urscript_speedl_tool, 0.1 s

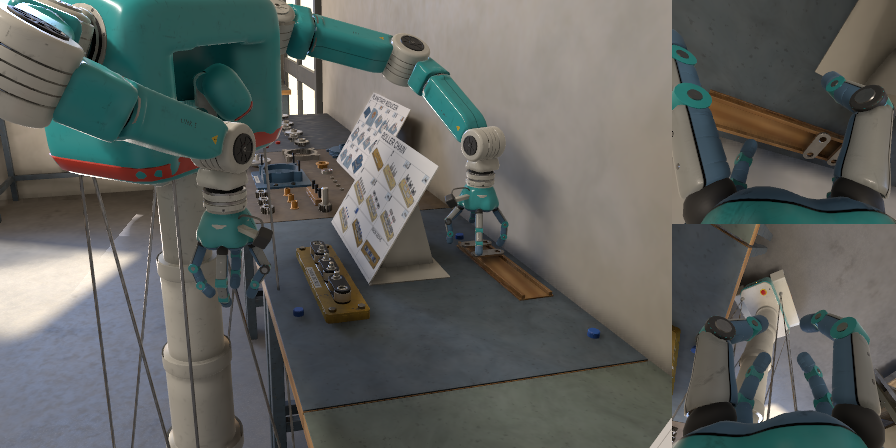R -156 396 817, -1 100 0, -100 -1 4, 44, tips 0 -29 123, 29 0 123, 0 29 123, -29 0 123. L 301 493 1262, -1 100 0, -99 -1 13, 92, tips 0 53 124, 95 0 110, 0 -53 123, -96 0 108. Base. Camera 597, 0 34 94, 100 1 0

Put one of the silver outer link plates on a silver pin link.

speedl(in_tool([0.000, 0.000, 0.000, 0.00, 0.00, 0.00]), a=5) # right
rq_move(165) # right
set_thumb([0.000, 0.000, 0.000]) # right
set_index([0.000, 0.000, 0.000]) # right
set_middle([0.000, 0.000, 0.000]) # right
set_ring([0.000, 0.000, 0.000]) # right
speedl(in_tool([-0.208, -0.129, 0.011, -0.01, 0.00, -0.64]), a=5) # left
rq_move(69) # left
set_thumb([0.000, 0.000, 0.000]) # left
set_index([0.000, 0.000, 0.000]) # left
set_middle([0.000, 0.000, 0.000]) # left
set_ring([0.000, 0.000, 0.000]) # left
set_base([0.000, 0.000, 0.00])
